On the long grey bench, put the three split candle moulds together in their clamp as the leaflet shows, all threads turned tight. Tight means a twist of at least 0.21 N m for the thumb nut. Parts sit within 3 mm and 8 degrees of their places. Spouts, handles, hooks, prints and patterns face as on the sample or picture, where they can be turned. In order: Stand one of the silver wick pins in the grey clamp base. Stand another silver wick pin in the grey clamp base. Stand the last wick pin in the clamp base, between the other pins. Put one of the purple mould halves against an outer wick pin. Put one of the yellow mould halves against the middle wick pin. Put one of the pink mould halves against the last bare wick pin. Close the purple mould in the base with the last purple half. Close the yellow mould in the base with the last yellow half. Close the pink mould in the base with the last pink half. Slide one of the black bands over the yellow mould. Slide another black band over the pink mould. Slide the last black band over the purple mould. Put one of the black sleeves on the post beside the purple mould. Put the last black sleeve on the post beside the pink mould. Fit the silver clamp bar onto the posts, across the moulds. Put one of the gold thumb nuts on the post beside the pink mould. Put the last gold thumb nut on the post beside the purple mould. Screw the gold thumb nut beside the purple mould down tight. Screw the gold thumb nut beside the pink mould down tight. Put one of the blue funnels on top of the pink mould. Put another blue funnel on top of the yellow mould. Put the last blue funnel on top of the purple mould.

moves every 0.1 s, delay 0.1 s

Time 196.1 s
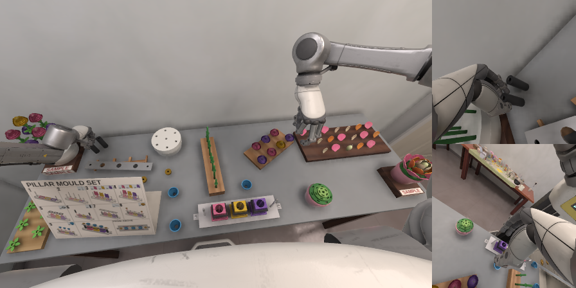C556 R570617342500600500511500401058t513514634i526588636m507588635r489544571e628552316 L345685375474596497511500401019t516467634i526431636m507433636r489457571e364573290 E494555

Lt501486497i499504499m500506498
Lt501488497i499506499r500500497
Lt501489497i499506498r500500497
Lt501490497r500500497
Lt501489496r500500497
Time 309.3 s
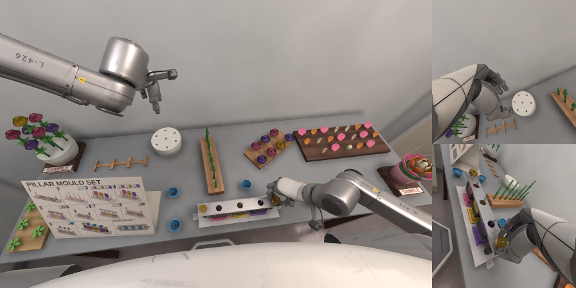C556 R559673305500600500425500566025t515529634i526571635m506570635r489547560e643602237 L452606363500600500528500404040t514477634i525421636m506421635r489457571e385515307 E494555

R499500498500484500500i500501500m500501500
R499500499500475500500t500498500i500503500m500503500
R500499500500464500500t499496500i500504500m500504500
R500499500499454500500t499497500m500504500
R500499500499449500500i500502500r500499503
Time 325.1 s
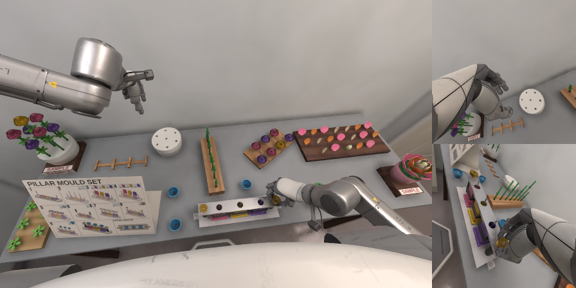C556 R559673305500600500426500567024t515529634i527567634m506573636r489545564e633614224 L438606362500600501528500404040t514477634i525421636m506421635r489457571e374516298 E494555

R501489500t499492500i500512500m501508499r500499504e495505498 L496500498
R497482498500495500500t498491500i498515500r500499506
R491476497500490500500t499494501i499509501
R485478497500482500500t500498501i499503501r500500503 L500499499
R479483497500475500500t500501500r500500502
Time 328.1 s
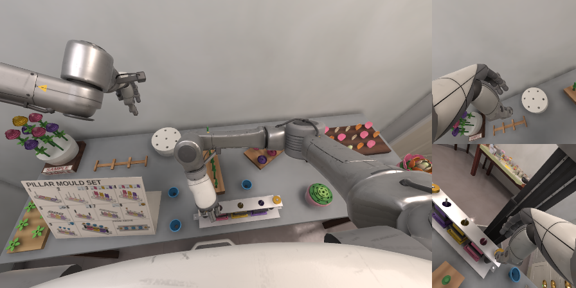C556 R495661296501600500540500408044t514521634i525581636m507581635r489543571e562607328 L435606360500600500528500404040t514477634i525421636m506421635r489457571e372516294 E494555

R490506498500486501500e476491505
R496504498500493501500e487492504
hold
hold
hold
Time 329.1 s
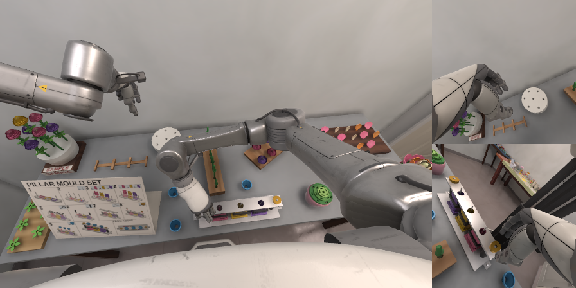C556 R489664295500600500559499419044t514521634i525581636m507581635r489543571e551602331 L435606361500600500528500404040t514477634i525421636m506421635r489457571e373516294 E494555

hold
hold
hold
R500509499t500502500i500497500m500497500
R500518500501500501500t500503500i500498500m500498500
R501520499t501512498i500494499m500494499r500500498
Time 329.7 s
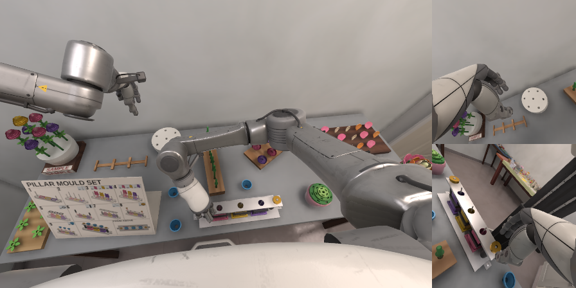C556 R490665295500600500559499419044t514521634i525580636m507581635r489543571e551602331 L435606361500600500528500404040t514477634i525421636m506421635r489457571e372516294 E494555

R501516499t500501500i500499500m500499500r500500501
R501509499t500505499i500496499m500496499r500500499
R501503499500500500500t499495501i500501500m500501500r500500501
hold
Rt499497501m500502501
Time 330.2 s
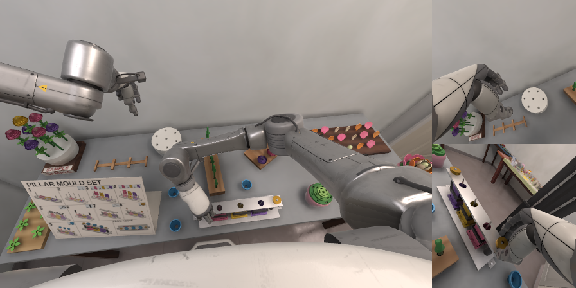C556 R490672295500600500559500419033t515527633i525576635m507576634r489543571e551605329 L435606361500600500528500404040t514477634i525421636m506421635r489457571e372516294 E494555

Rt500500501i500500501m500499501
Rt500503500m500499500
R501499500500499500500t501509499i500496500m500496499r500500498
R501499500500496500500t500501500i500499500m500499500r500500501
R501499499500492500500r500500501
R501499499500484500500t499496500r500500501
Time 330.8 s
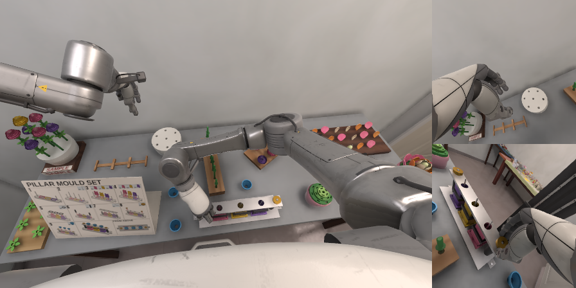C556 R490672296500600500562500422031t515528634i525575636m507575635r489543571e550605329 L435606361500600500528500404040t514477634i525421636m506421635r489457571e372516294 E494555

R501499499500474500500m500501500e475483507
R501500499500463500500t500499500e463474508
R501499499501454500500
R501499499501449500500
R501499499500449499500
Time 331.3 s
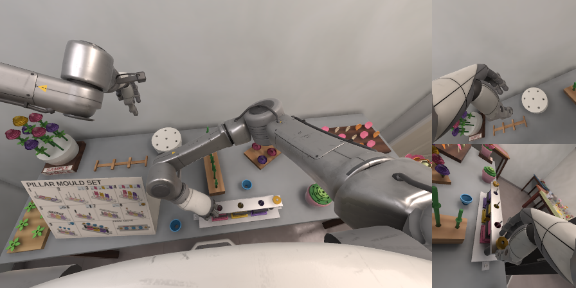C556 R490672296499600500597501475035t514525634i525576636m507576635r489543571e536595332 L435606360500600500528500404040t514477634i525421636m506421635r489457571e373516294 E494555

R501499499500449499500
R502499499500449500500e473478498
R502499499500449500500e485489498
R501499499500449499500e493495499
R501499499501450500500e497492502
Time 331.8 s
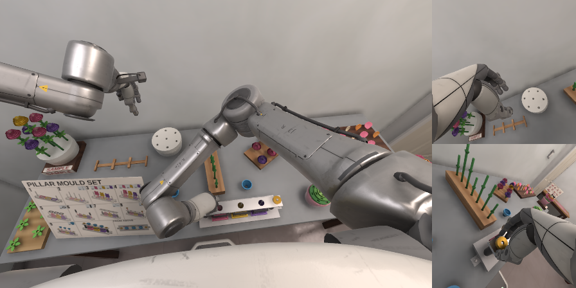C556 R490672296500600500576500565035t514525634i525576636m507576635r489543571e521585332 L435606361500600500528500404040t514477634i525421636m506421635r489457571e373516295 E494555

R501499498501453500500e499489504
R501499498500470500500
hold
hold
hold
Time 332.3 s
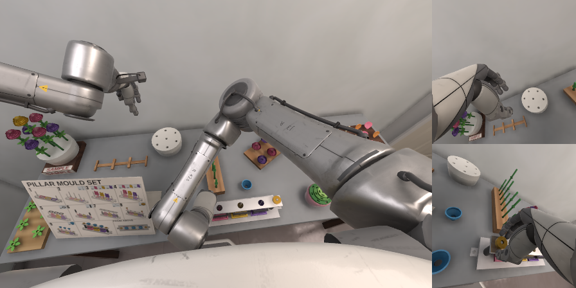C556 R490672296500600500530500595035t514525634i525576636m507576635r489543571e520581332 L435606361500600500528500404040t514477634i525421636m506421635r489457571e373516295 E494555

Rt501504500i500496500m500497500
R500499499500502500500t501505500i500494500m500495500
R500499499500503500500t501505500i500494500
R501499499500506500500t501504500i500494500m500495500
R501499499500512500500t500499500i500499500m500495500
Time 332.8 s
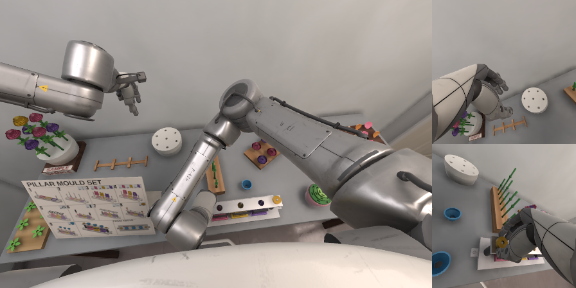C556 R489672296500600500534500594026t515529634i526571636m507572635r489543571e520582332 L435606361500600500528500404040t514477634i525421636m506421635r489457571e373516295 E494555

R501500499501520500500t500499500m500495500
R501500499500535500500t501505499i499495499m500498499e504512497
R501500499500548501500t501513497i499492498m500496498r500500497e499502499
R500500499500554501500t502520494i499489497m499493496e501499501
R500499499500555500500t502522493i499489496m499492496r500500497
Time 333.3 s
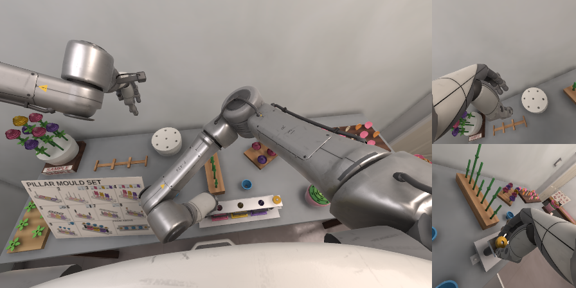C556 R490672295500600500581500558024t515529634i526569636m507569635r489543570e521586331 L435606361500600500528500404040t514477634i525421636m506421635r489457571e373516295 E494555

R500499500500555500500t502521494i498488496m500491496r500500497
R501499500500555501500t501519494r500500497
R501499500500555501500t501519494r500500497
R501499500500555500500t501519494i498487496r500501497
R501499500500555500500t501520494r500501497
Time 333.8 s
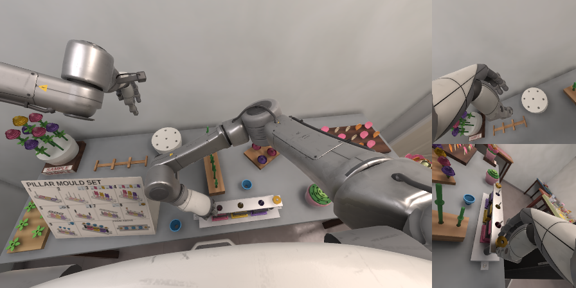C556 R489672295500600500592500461022t515531634i526569636m507569635r489543565e534595332 L435606361500600500528500404040t514477634i525421636m506421635r489457571e373516294 E494555

R502499500501555501500t501520494r500501497
R502499500501556501500t501520494r500501497
R502499500500555501500t501520494
R502499500500555501500t501520494m499492497r500501498
R502499499501556501500t501520494r500502499
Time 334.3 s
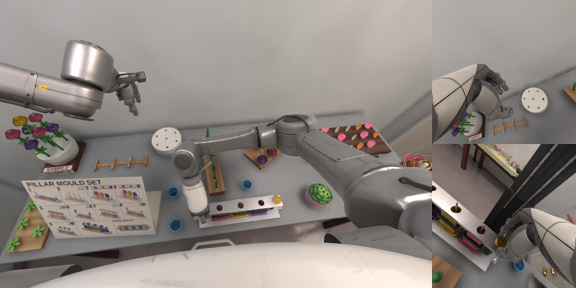C556 R489672296501600500515500401022t515531634i526569636m507569635r489545561e560606329 L435606360500600500528500404040t514477634i525421636m506421635r489457571e373516294 E494555

R502499499501556501500t501520494e558517477
R502499499500555502500t501520494e556521469
R502500498500555502500t501520494
R502499498501555501500t501520494e545517466
R502499498501555501500t501520494
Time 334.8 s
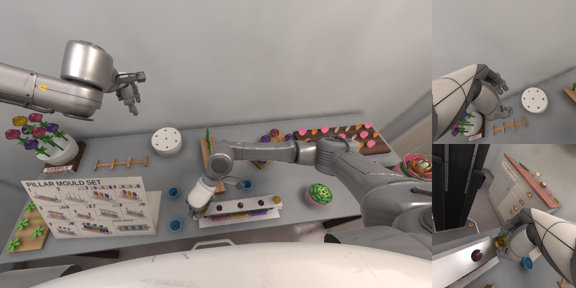C556 R489672296501600500423501436022t515531634i526569636m507568635r489547560e588615317 L435606360500600500528500404040t514477634i525421636m506421635r489457571e372516294 E494555

R501499497501555501500t501520494e527538438
R500499497501552501500t501520494e511557409
R500499497501549501500t501521494e491563388
R501499497501535500500t501521494e484544411
R501499497501516500500t501521494m500493498
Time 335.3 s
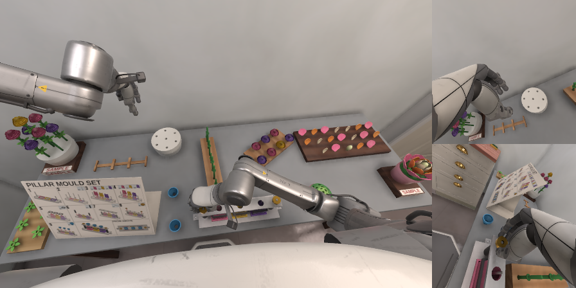C556 R489673296500600499403500524022t515530634i526569636m506569635r489547560e597637278 L435606360500600500528500404040t514477634i525421636m506421635r489457571e372516294 E494555

R500499498t501520494m500492497
Rt501520494
R500499498501500500500t501518495i498489497m500493498
Rt500508498i499495499m500497499e497503497
R500499497501499500500t500499500i499500500m500501500e496504494
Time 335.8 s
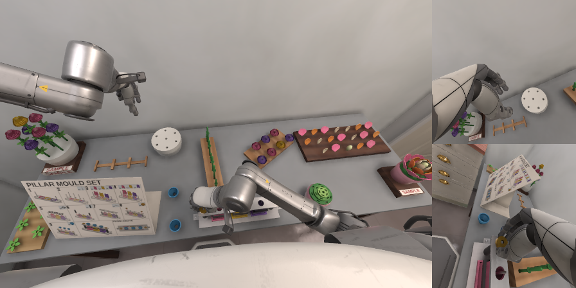C556 R489673296500600500405500531022t515530634i526569636m507569635r489547560e595642268 L435607361500600500528500404040t514477634i525421636m506421635r489457571e372517294 E494555

R500499498500496500500i500501500e496502496
R500499498500493500500t500499500m500501500e497501500
R501499499501486500500i500501500e497500505
R501499500501478500500t500499500i500502500m500502500e497497516
R500500499500466500500t499495500i500506500m500505500r500499502
